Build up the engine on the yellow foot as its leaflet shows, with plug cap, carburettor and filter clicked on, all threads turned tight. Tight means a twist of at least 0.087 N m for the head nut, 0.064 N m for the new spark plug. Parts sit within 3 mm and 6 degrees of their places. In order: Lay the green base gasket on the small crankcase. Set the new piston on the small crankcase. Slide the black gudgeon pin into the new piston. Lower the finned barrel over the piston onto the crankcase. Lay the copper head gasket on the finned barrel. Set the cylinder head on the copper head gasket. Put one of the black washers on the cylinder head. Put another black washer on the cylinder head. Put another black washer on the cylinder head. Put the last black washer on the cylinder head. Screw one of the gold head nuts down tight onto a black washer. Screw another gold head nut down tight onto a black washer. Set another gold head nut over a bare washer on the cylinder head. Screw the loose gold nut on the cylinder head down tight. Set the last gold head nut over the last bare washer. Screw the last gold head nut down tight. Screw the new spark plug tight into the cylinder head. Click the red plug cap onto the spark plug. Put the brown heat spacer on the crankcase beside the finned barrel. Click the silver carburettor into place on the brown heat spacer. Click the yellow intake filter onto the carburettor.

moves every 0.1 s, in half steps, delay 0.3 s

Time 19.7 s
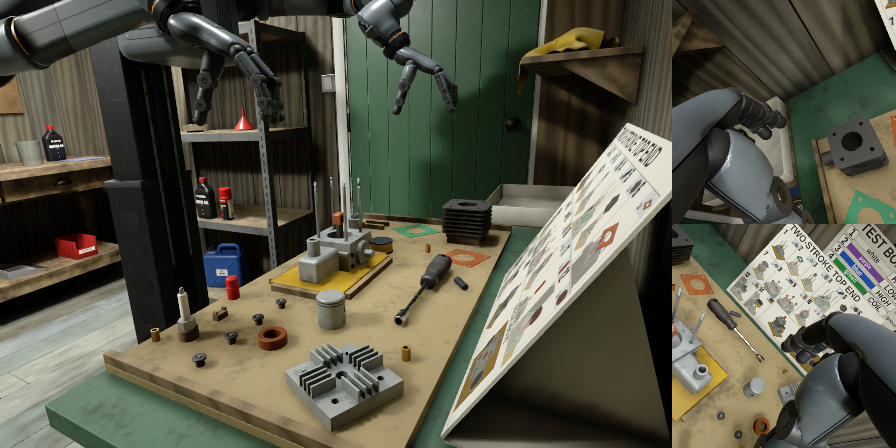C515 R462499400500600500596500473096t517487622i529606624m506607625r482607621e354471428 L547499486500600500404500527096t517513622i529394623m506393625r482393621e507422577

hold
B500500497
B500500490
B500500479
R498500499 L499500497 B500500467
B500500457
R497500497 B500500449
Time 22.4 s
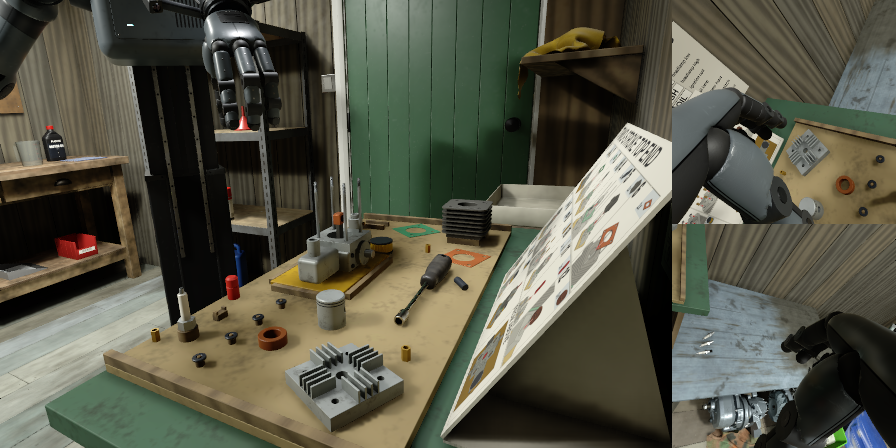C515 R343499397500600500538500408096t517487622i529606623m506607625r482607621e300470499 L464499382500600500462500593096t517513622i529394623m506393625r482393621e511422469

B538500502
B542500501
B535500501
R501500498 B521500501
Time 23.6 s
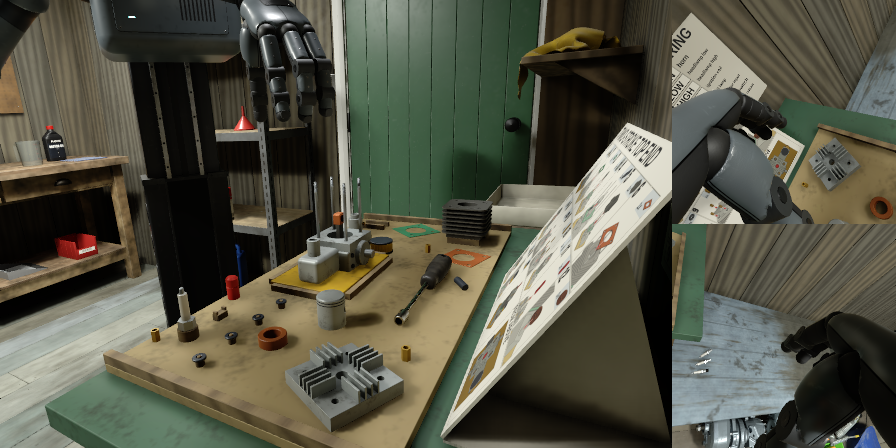C515 R361498377500600499546499411096t517487622i529606623m506607625r482607621e309471475 L482498373501600499454501589096t517513622i529394623m506393625r482393621e521421459

B500500577
B499500576
R500500500 B499500573
L502504495 B500500567
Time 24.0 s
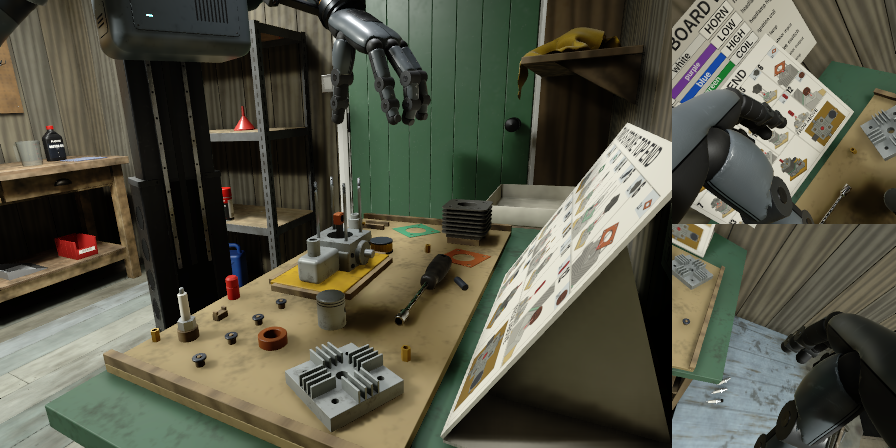C515 R390499367499600500564501423096t517487622i529606623m506607625r482607621e316471455 L510500389500600500437500577096t517513622i529394623m506393625r482393621e528422483

B501500558
B500500547
R497498503 B500500534
R494498504 L495496502 B500500521
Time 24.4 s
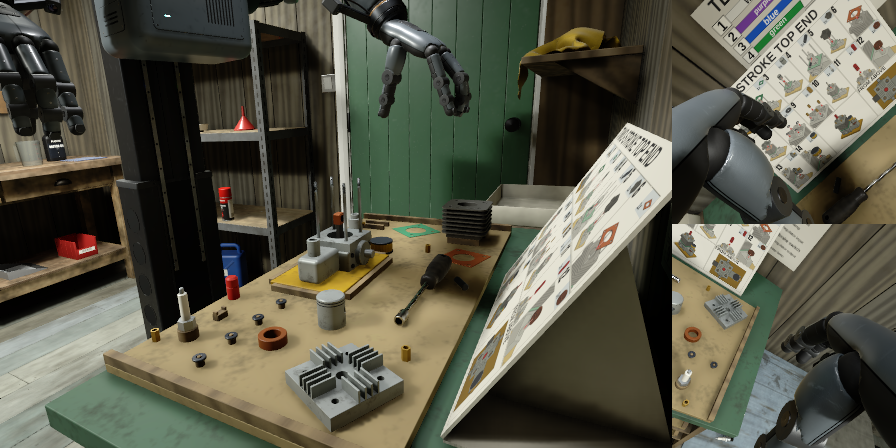C515 R418499367500600500578500438096t517487622i529606623m506607625r482607621e328471437 L530500414500600500422500562096t517513622i529394623m506393625r482393621e529422510

R494500499
L497500492
hold
hold
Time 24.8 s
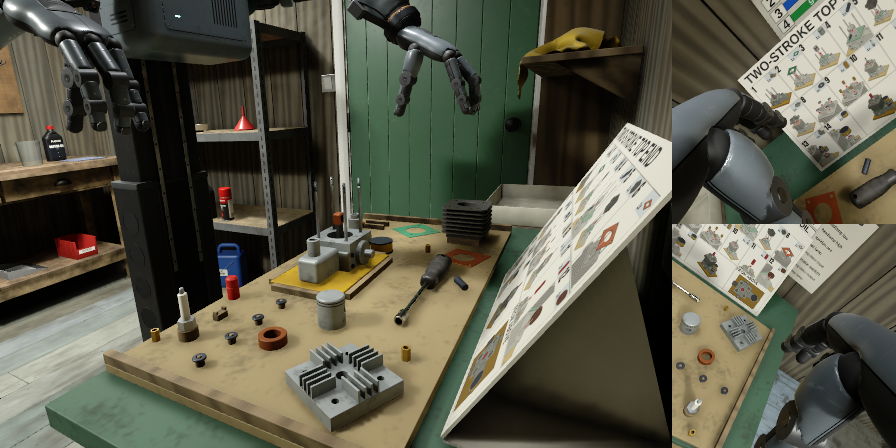C515 R430498369499600499584500445096t517487622i529606623m506607625r482607621e336471429 L538499426500600499416500555096t517513622i529394623m506393625r482393621e527422524

R499498502
hold
hold
hold
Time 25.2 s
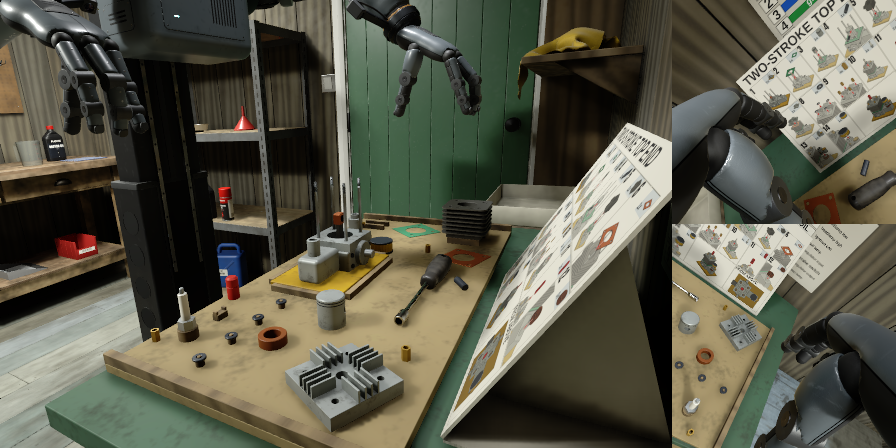C515 R430499368500600500584500445096t517487622i529606623m506607625r482607621e336471429 L537500425500600500417500555096t517513622i529394623m506393625r482393621e527422523

hold
hold
L494502499498498504500
L481506498495496511500
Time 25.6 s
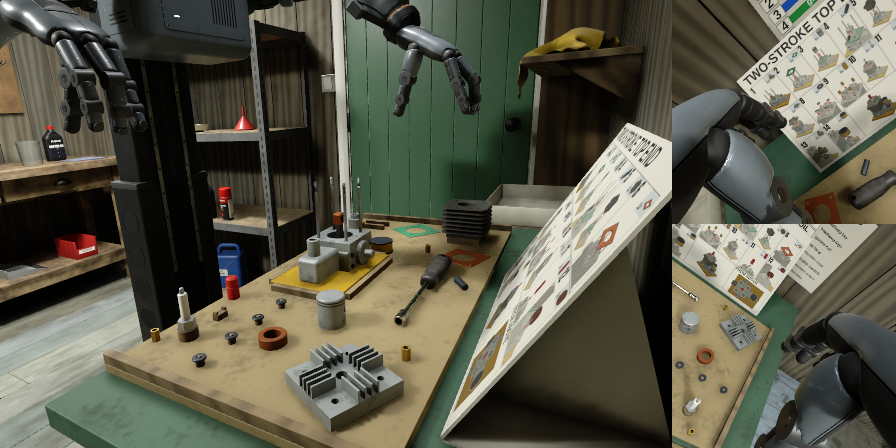C515 R430499369500600500584500445096t517487622i529606623m506607625r482607621e336471429 L537499425500600500417500555096t517513622i529394623m506393625r482393621e527422523

L464510497488492521500
L448512494482488534500
L430512490479484545500e502522521
L416506486474476556500e501524522
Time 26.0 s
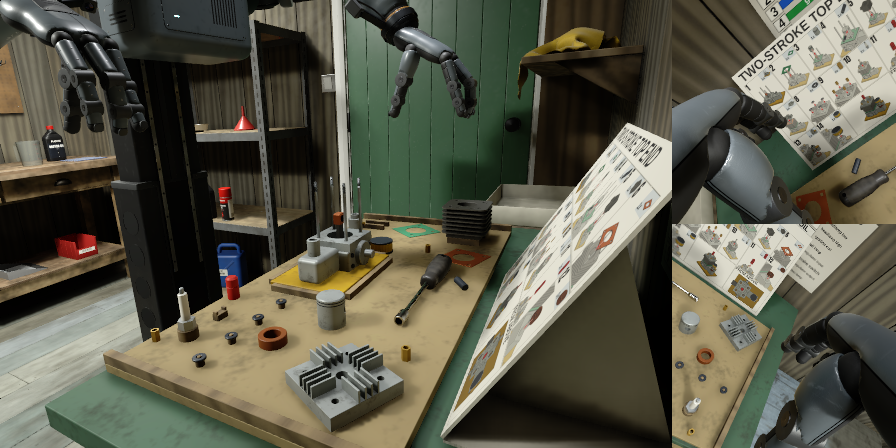C515 R430498369500600500584500445096t517487622i529606623m506607625r482607621e336471429 L534500424495600497416497553096t517513622i529394623m506393625r482393621e527422523

L409494483472468566500e500532529
L405480481469462578500e499540537
L408462480467456586500e496544542
L420444479467448597500e492550547
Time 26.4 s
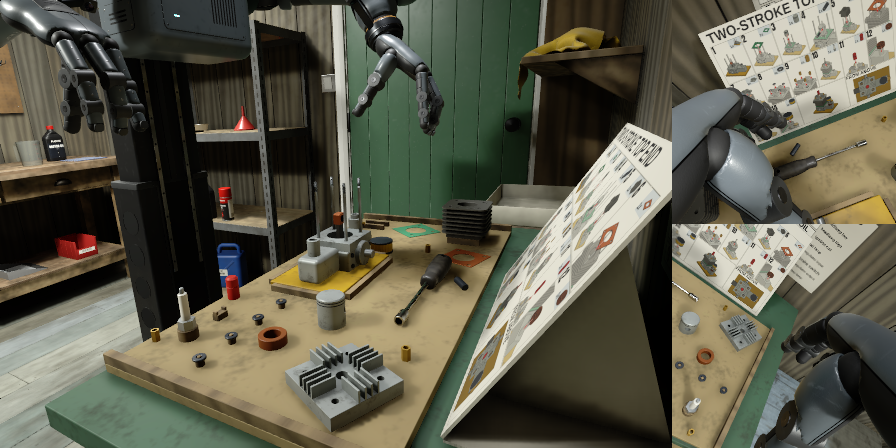C515 R430499369500600500584500445096t517487622i529606623m506607625r482607621e336470429 L515501420457586474414469541096t517513622i529394623m506393625r482393621e527429529

L441426480470440605500e488550550
L470414484474434614500e486548555
L499408488475428621500e480550557
L531408494477424626500e475554559
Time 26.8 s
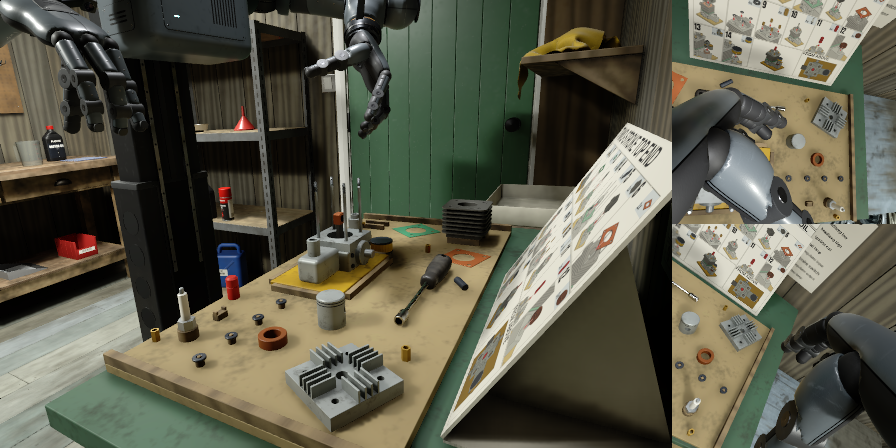C515 R430498369500600500584500445096t517487622i529606623m506607625r482607621e336471429 L498491415431542441434429526096t517513622i529394623m506393625r482393621e527436536

L559410501477424632500e469560558
L588422514474422638500e461566557
L613448532475420640500
L628484552480420640500
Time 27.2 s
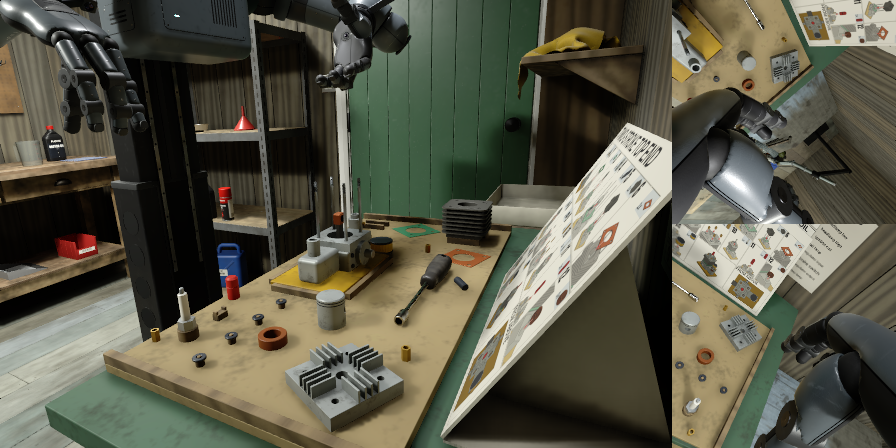C515 R430499369500600500584500445096t517487622i529606623m506607625r482607621e336470429 L501469412466478409503403523096t517513622i529394623m506393625r482393621e523446547

L631522575482420641500
L621560595483422637500e437558557
L600590608488424633500e433554555
L569610613491426626500
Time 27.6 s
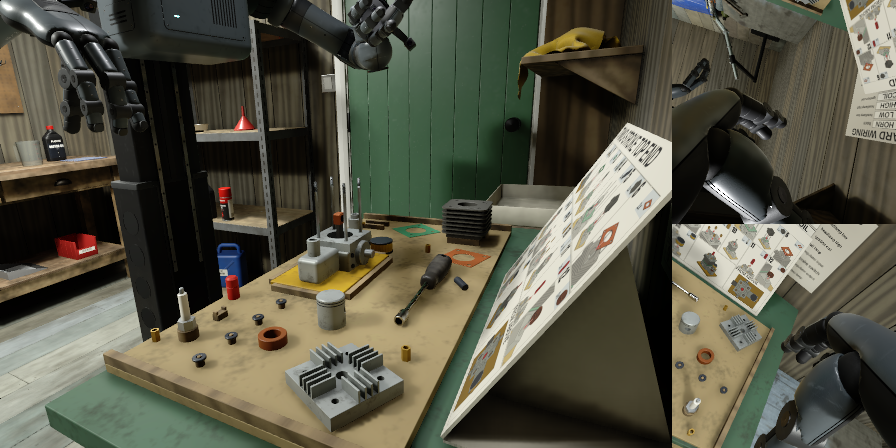C515 R430498369500600500584500445096t517487622i529606623m506607625r482607621e336471429 L528460420552474419564449557096t517513622i529394623m506393625r482393621e515458559

L539620617494428618500
L510620617497432608500e437526546
L487614611499438598500e439520542
L468602600500444590500e446514537
